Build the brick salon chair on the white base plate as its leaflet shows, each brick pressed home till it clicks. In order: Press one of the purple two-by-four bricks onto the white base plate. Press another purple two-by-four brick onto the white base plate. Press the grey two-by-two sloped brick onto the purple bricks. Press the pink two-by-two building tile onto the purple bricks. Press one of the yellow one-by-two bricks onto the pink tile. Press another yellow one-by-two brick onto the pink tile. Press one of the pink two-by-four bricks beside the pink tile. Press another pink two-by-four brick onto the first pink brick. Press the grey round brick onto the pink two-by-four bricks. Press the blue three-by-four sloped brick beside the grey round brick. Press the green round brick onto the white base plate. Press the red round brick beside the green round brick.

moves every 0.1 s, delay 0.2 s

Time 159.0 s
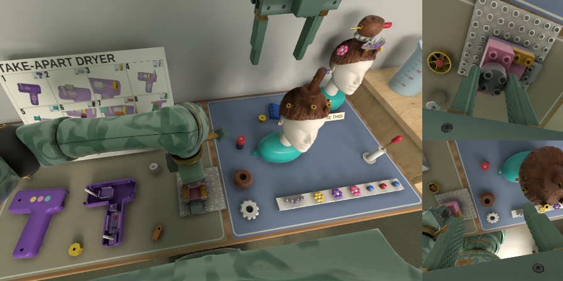C557 R530552326500600500599500516071e598503301 L490619297500600500527500404030e418570289 E491557

hold
hold
L500500500500500500510
L500498500500500500508
L500492500
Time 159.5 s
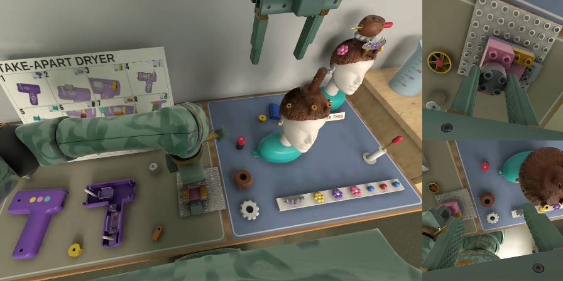C557 R530551326500600500599500516071e598503301 L490619297500600500528500404030e418569289 E491557

L499483500e500490505
L497471501500499500500e497480507
R500500500500500500511 L493462502500496500500e493469509
R503503503500497500500 L483458506500492500500e484463506
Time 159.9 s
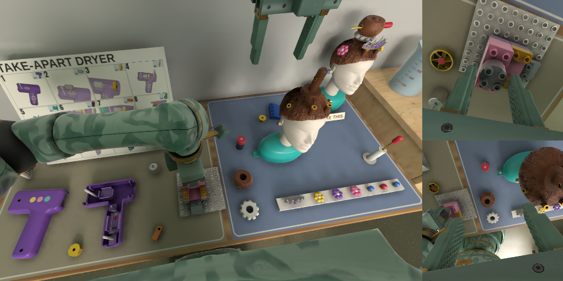C557 R530551326500600500599500516071e598503301 L490615297500600500528500404038e418567290 E491557

R507508509500494500500 L474458509500488500500e476463501
R512515517501490500500 L470458512500486500500
R517520524502485500500 L469459512499486500500
R520523527501482501500 L468459512499485500500
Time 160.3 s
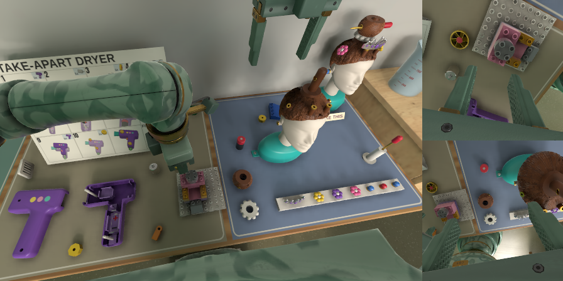C557 R532553328500600500598500520082e599505301 L483599299501600500538500407038e411553292 E491557

R522525529501482501500 L468459512500485500500
R521525529502482500500 L468459511500485501500e477468485
R521525528502482500500 L468460511500485501500
R521525528502482501500 L468459512500486500500
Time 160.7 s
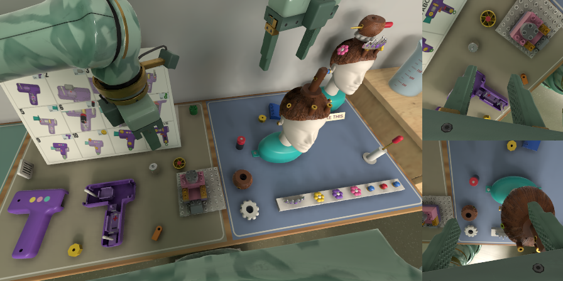C557 R540563340499600501590501543082e603516303 L470581304501600500557500418038e399537287 E491557

R520525528502482501500 L469460512500486500500
R519526527501481501500 L470461511500486501500
R518528525501481501500 L471464510500487501500
R516530522502482501500 L478472507500490500500
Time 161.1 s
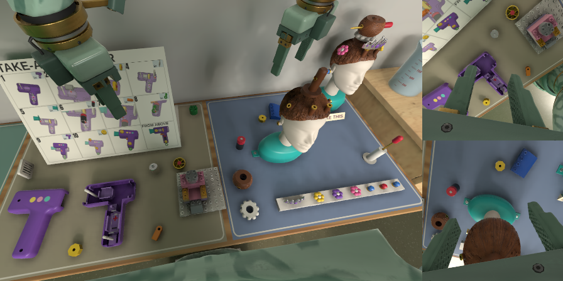C557 R549574352497600503575500566082e606527304 L456564310501600500573500432038e391524280 E491557

R514531519502482501500 L486482504500493500500
R512532517501482501500 L494492502
R510534515501482501500 L498497501
R508536512501482502500
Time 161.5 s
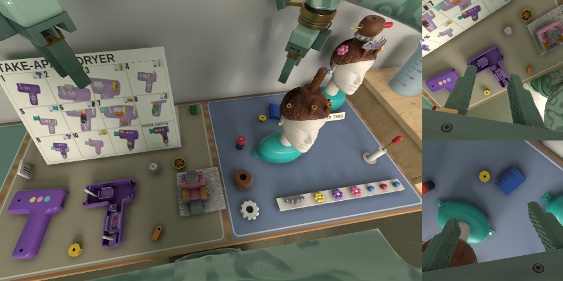C557 R556586362495600503554500584082e605537305 L447552313501600500583500444038e388515274 E491557

R506538509501481502500
R504540506501481502500
R502541504501482502500
R500543502501486501500
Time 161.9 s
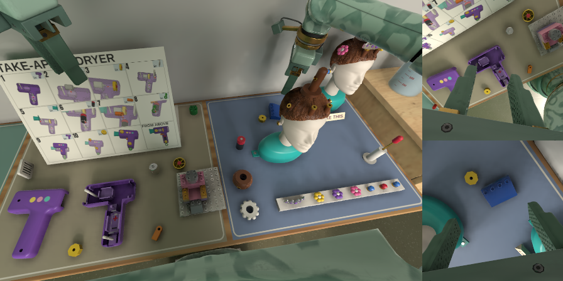C557 R560602367492600501530501596082e603547305 L446551313500600500583500444038e388515274 E491557

R499543501501491500500
R499534500
R499522499
R499510499
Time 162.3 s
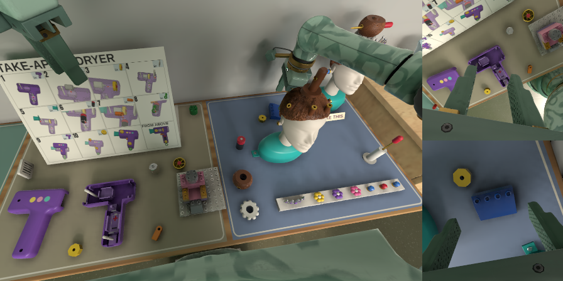C557 R561621369490600500509501600082e600557305 L446551313500600500583500444038e388515274 E491557

hold
hold
R499503501500500501500
R499507502
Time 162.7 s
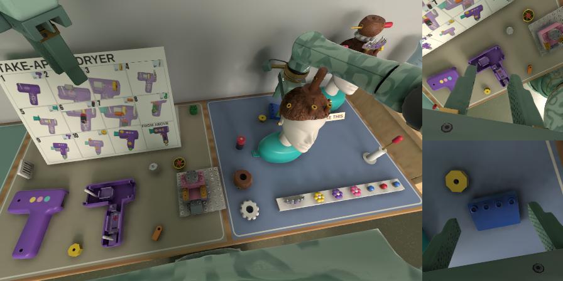C557 R560627369491600501509500600082e599560305 L446551313500600500583500444038e388515274 E491557

R499511501
R500513500501499500500
R500513499
R500509499
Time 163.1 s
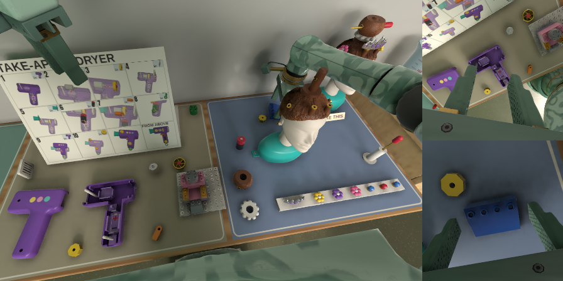C557 R560630369490599500508500600082e597561305 L446551313500600500583500444038e388515274 E491557

R500505500
hold
hold
R500499499500501500460
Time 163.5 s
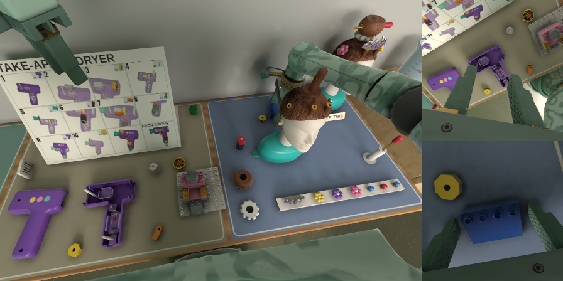C557 R560634369490599501508500600082e596563305 L446551313500600500583500444038e388515274 E491557

R500499499500500500460
R500499499500500500460
R500499500500500500490
R500498500500500500490
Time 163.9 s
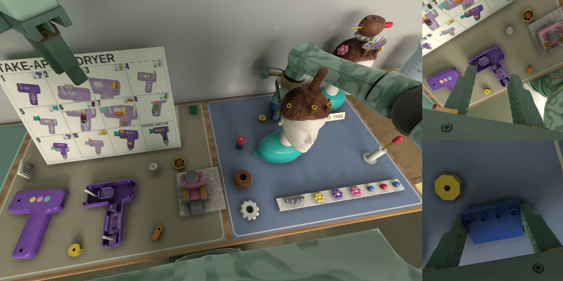C557 R560634369490599501508500600063e596563305 L446551313500600500583500444038e388515274 E491557

R500492500500500500490
R500483500
R500468500
R500456500500501500500
R500449500500505500500e511473502
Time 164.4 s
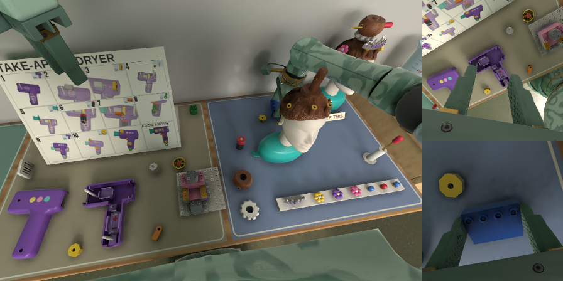C557 R560629369490599501508500600063e597562305 L446551313500600500583500444038e388515274 E491557

R500447500500509500500
R500446500499512500500
R500446500499514500500
R500446500500515500500
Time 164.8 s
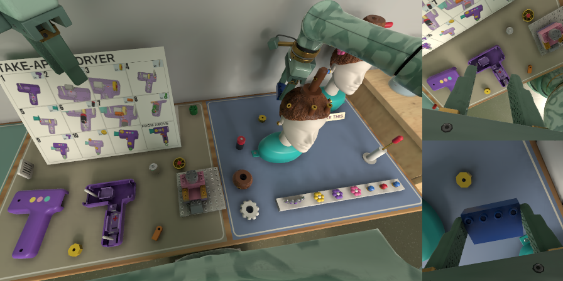C557 R560607370490599503517499599063e602552305 L446551313500600500583500444038e388515274 E491557

R500446500500516500500
R500446500500516500500
R500446501500515500500
R500448501499514500500
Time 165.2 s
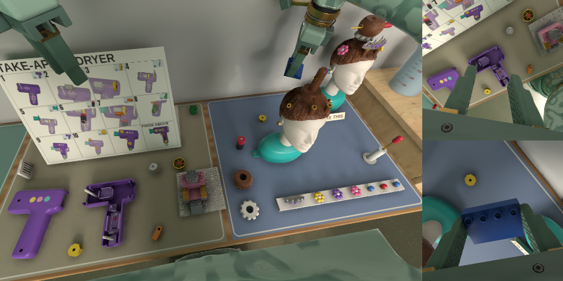C557 R560584370490599505539499592063e604540306 L446551313500600500583500444038e388515274 E491557

R500452500499514500500
R499463500500510500500
R500476500500506500500
R500489500500503500500
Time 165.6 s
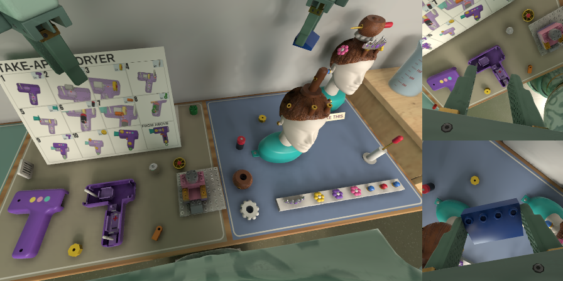C557 R560563370491599506557500582063e602528306 L446551313500600500583500444038e388515274 E491557

R500496500
hold
hold
B499503500
B498510500
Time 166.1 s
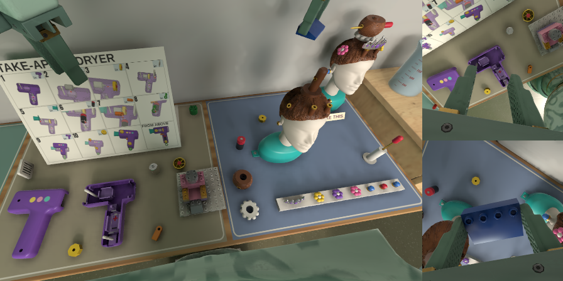C557 R560559370492599506560500580063e601524306 L446551313500600500583500444038e388515274 E491557

B496521501
B493531501
B491540501
B490547501
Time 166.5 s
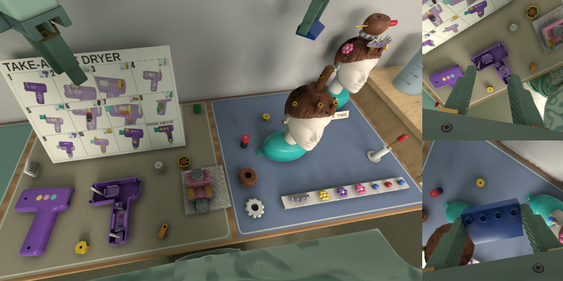C557 R560559370491599506560501580063e602524307 L446551313500600500583500444038e389515274 E491557

B489551501
B488551501
B489550501
B490547501
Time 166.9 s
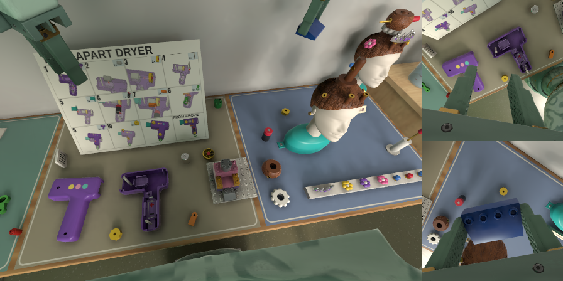C557 R560559370492599506560500580063e603524307 L446551313500600500583500444038e391515275 E491557

B491541501
B493532501
B495522501
B497511501
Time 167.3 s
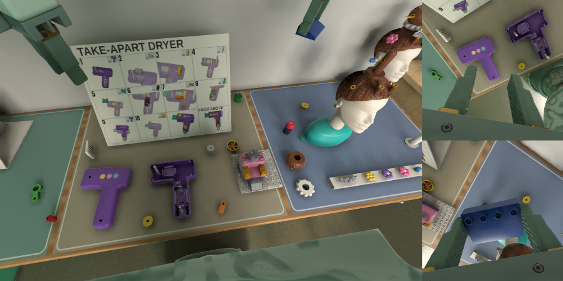C557 R560559370492599506560500580063e603524307 L446551313500600500583500444038e390515275 E491557

hold
hold
hold
hold
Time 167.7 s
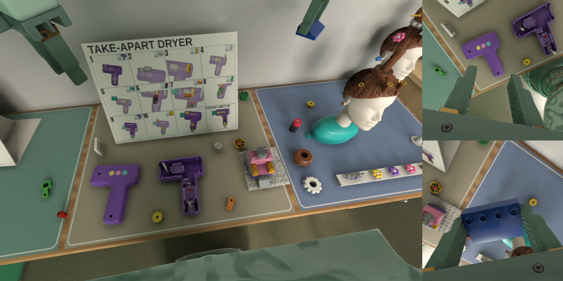C557 R560559370492599506560500580063e601524306 L446551313500600500583500444038e388515274 E491557

R497504493500502500500
R495510486500505500500
R492518475500510500500
R487525466500513500500
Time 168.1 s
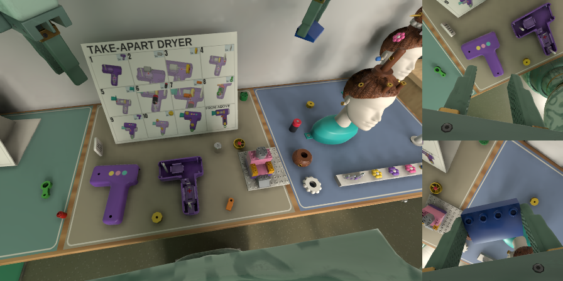C557 R559560368492599507562500578063e602525306 L446551313500600500583500444038e388515274 E491557

R484529460500515500500
R484530458499516500500
R484532458499517500500
R484532458499516501500
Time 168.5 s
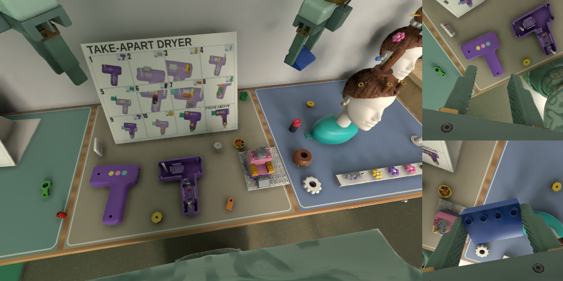C557 R554571354494599509576499565063e609528301 L446551313500600500583500444038e388515274 E491557

R483531458500516501500
R484531458500516500500
R484531458499516500500
R484531458499516500500
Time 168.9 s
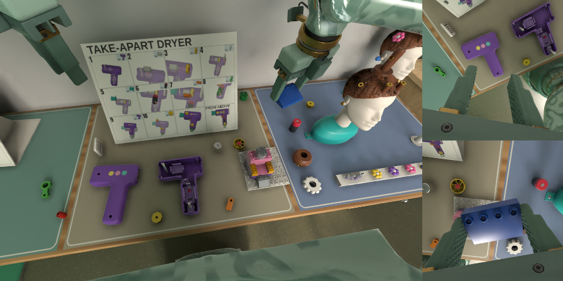C557 R547585337496599510590499544063e614531298 L446551313500600500583500444038e388515274 E491557

R484530460500516500500
R486529463500515501500
R490524475500510501500
R495518487
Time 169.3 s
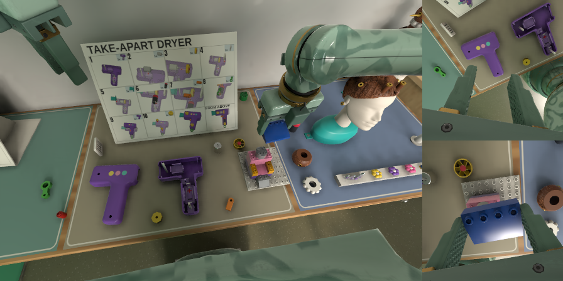C557 R540599319499599510598499522063e612535299 L446551313500600500583500444038e388515274 E491557

R498509496499501500500
R500503499
hold
hold
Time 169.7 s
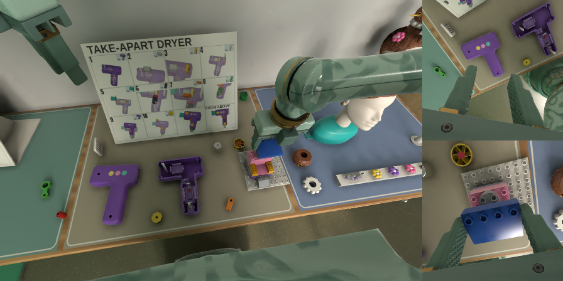C557 R538605314499600509599500516063e610539301 L446551313500600500583500444038e388515274 E491557

R498504502501500501500
R496509504
R497513502501499501500
R499513500
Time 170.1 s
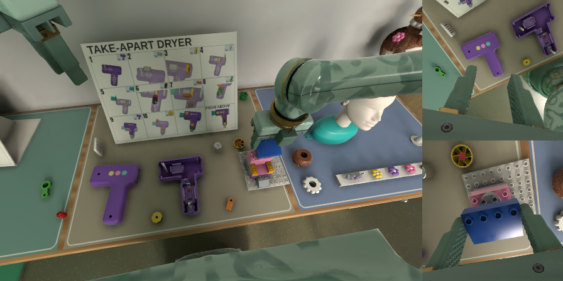C557 R538607315498599510599501516063e610540301 L446551313500600500583500444038e388515274 E491557

R500508500
hold
hold
hold
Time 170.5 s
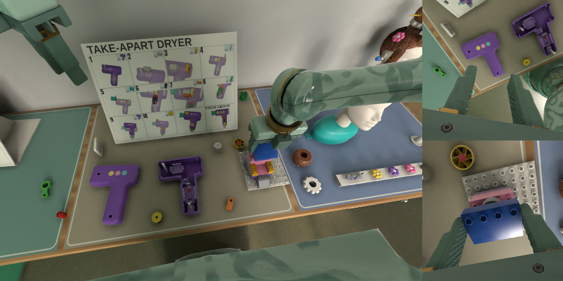C557 R537611316497599511599501516063e609543301 L446551313500600500583500444038e388515274 E491557

R500501499
R500502499
R500503499
R500504499
R500506499
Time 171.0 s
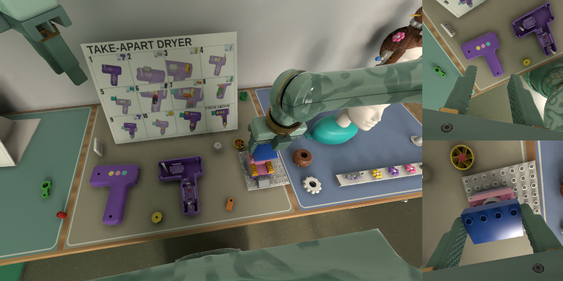C557 R537612315497599511599501516063e609543301 L446551313500600500583500444038e388515274 E491557

R500507500
R500510500
R500510500
hold
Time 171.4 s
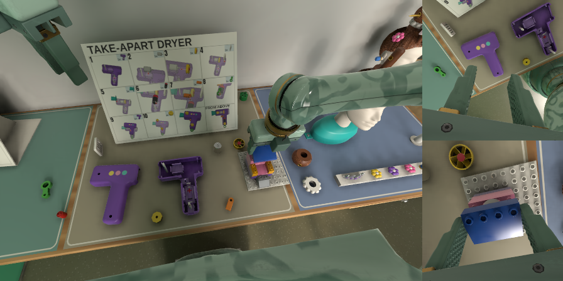C557 R537614316497599511599501516063e609545302 L446551313500600500583500444038e388515274 E491557

hold
R500505499
R500501499
R500500499
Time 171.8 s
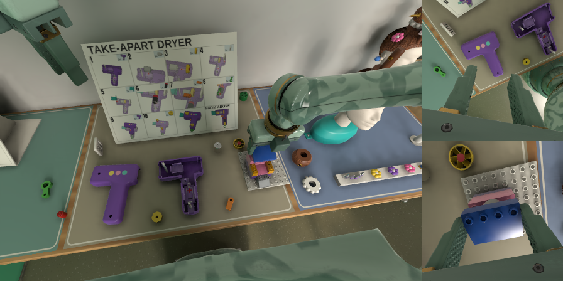C557 R537614316497599511599501516063e609545302 L446551313500600500583500444038e388515274 E491557

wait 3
R500500500
hold
R500499500500500500510
R500499500500500500508
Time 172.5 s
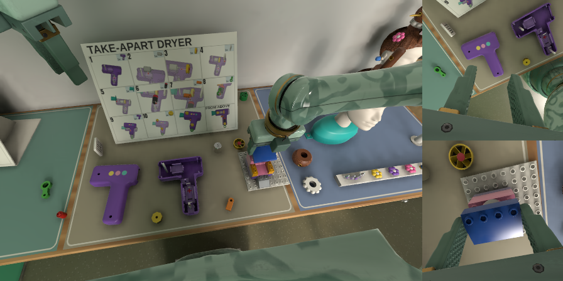C557 R537614315497599511599501516063e609545301 L446551313500600500583500444038e388515274 E491557

R500494500
R500487499
R500476504500499501500
R500465512501497501500
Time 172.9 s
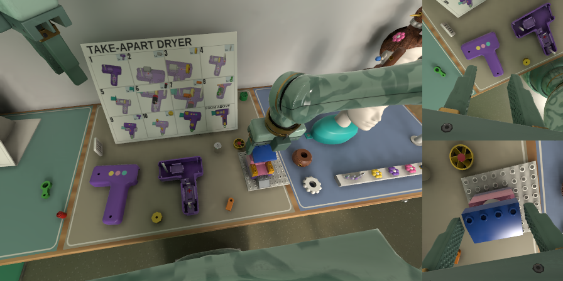C557 R537612315497599511599501516073e609544301 L446551313500600500583500444038e388515274 E491557

R500461524504493500500
R498465537506488501500
R498469546507485501477
R498471550507484502500
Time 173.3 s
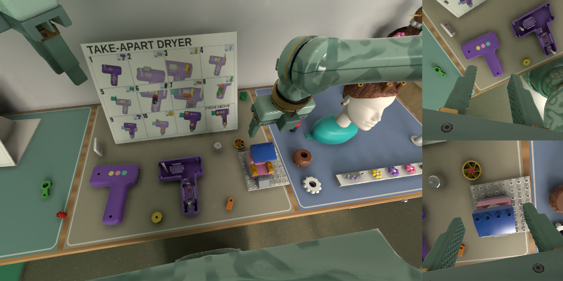C557 R537598323495599514597501524071e610537301 L446551313500600500583500444038e388515274 E491557

R498471550507484503500
R498470549507484503500
R498470549507484503500
R497471549507484504500
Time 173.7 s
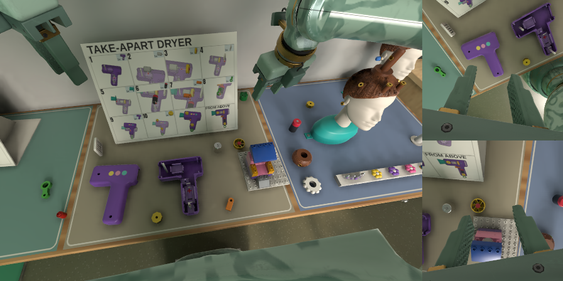C557 R536585344487597522589501546048e609534302 L446551313500600500583500444038e388515274 E491557

R497474550507484505500
R497478551507484505500
R497489551507484506500
R497505550507484506500
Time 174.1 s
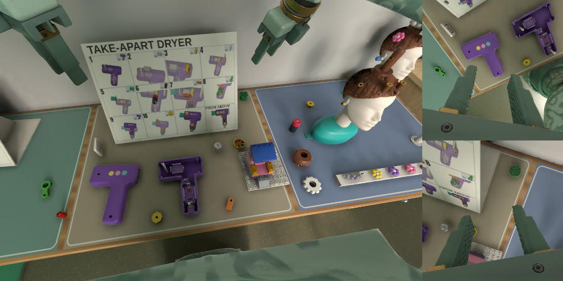C557 R535573365475593526575501566048e605534305 L446551313500600500583500444038e388515274 E491557

R498524542506486505500
R498542529504490503500
R498552516502495502500
R500557507502498501500
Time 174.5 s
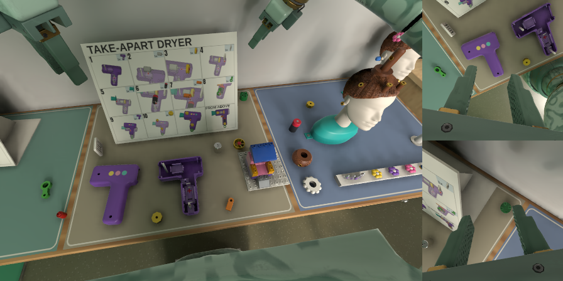C557 R533577384462589526558501581048e596539310 L446551313500600500583500444038e388515274 E491557

R501558501
R500558499
R499557499e493524497
R500555498
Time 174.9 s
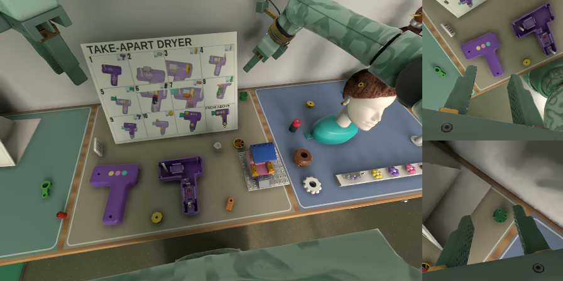C557 R533601388460588527555500583048e592552310 L446551313500600500583500444038e388515274 E491557

R501546498500500500500
R500533498
R500519499
hold
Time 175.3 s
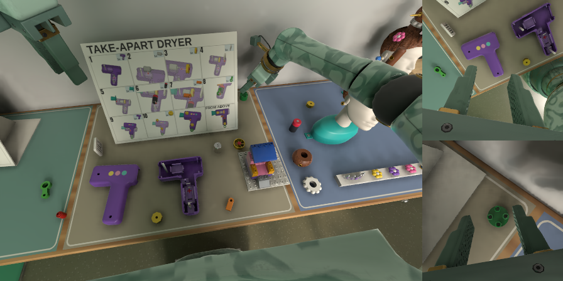C557 R533622387460588526555500583048e588562309 L446551313500600500583500444038e388515274 E491557

hold
hold
hold
R501503501
R502508503
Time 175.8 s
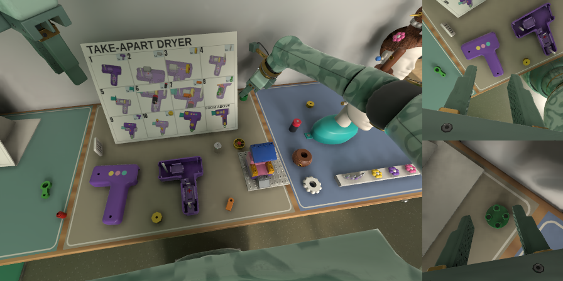C557 R533625387460588527556500583048e587564309 L446551313500600500583500444038e388515274 E491557

R501512502
R500513501
R500512500
R500510500
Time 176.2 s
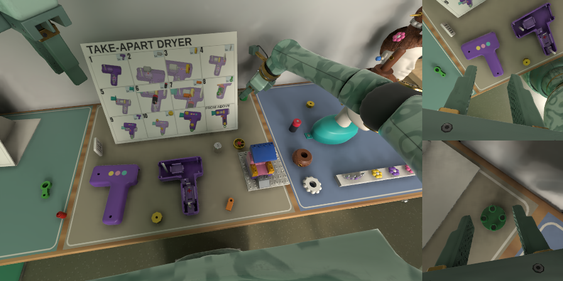C557 R533629388460588527556500583048e585565309 L446551313500600500583500444038e388515274 E491557

hold
hold
R501500499
R501500499500500500460
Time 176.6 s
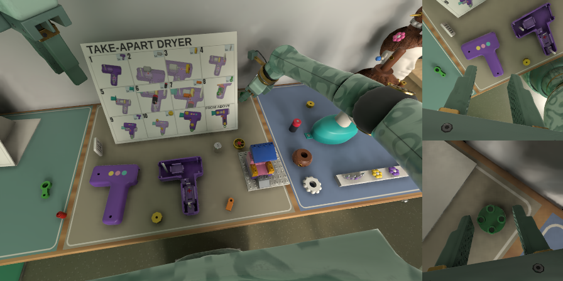C557 R533633389460588527556500583048e582567308 L446551313500600500583500444038e388515274 E491557

R500500499500500500460
R500499500500500500460
R500499500500500500490
R500498500500500500490 L500500499500500500495
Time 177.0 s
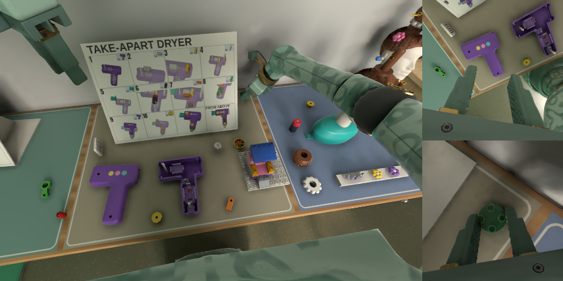C557 R533633389460588527556500583031e582567308 L446551313500600500583500444038e388515274 E491557

R500492499500500500490 L497505496
R500483499 L492512492
R500468500 L484523486
R500455500 L478531482
R500449500e514475504 L475537479
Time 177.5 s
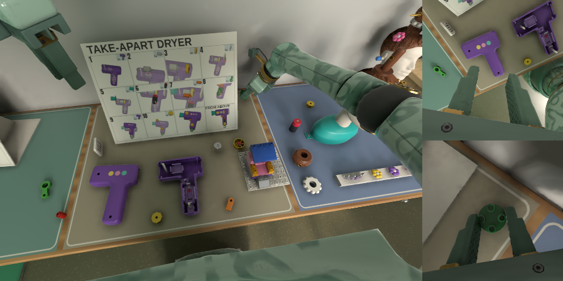C557 R533630389460588527556500583031e584566308 L444554312500600500583500444033e386516272 E491557

R500447500e512473504 L474538477
R500446500500500500500e509474504 L474539477
R500446500e506475503 L474539477
R500447499 L474539477
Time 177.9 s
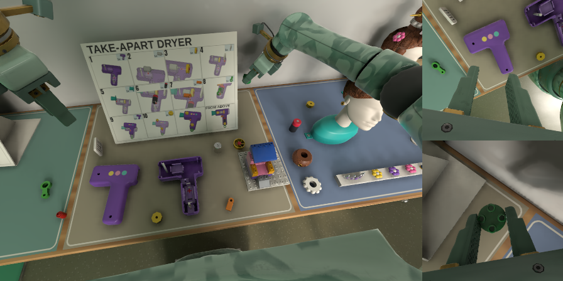C557 R534609389460588527556500583031e590556310 L434569304500600501583500444033e376527262 E491557

R500447497499501500500 L474539477
R501448493499503499500 L474539477
R504449488498504497500 L473539477
R506452480497507496500 L473538477
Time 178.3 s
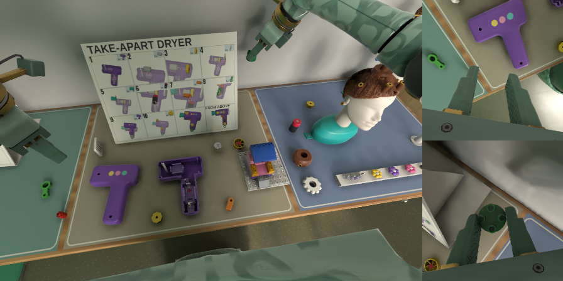C557 R534587388461588527556500583031e592546311 L423586294500600500583500444033e368538247 E491557

R507456472496509495500 L474538477
R509463465494512493500 L474539478
R510469460492513493500 L475540479
R510477457492514493500e513470489 L480542483
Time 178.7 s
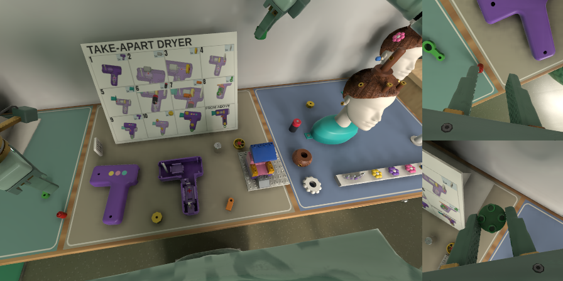C557 R536566380468591527564499577031e597534309 L412603285501600500583500444033e364541230 E491557

R511484455491515493500 L487541488500500501500
R511489454490515493500 L494532494
R511492454490515493500 L498521498
R511494454490515494500 L500510500
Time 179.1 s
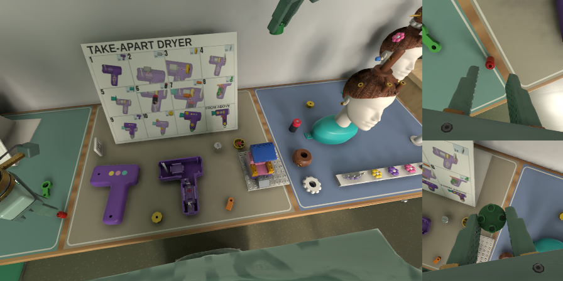C557 R540556362483596523579500562031e603523305 L403621278500600500583500444033e364542222 E491557

R510495454489515495500
R509495455489514496500
R509495458490513496500
R507497467492511497500
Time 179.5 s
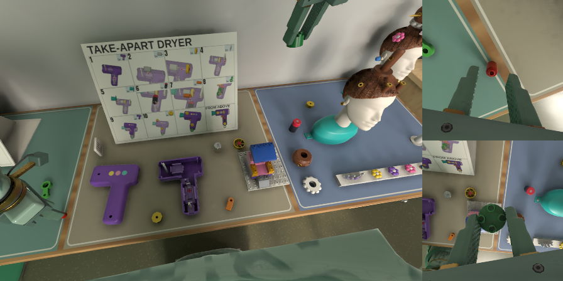C557 R545553343495599512590500543031e608514299 L403627277500600500583500444033e364544223 E491557

R504498478494507498500
R501499490 L500500500
R500499497499501500500
R500500499
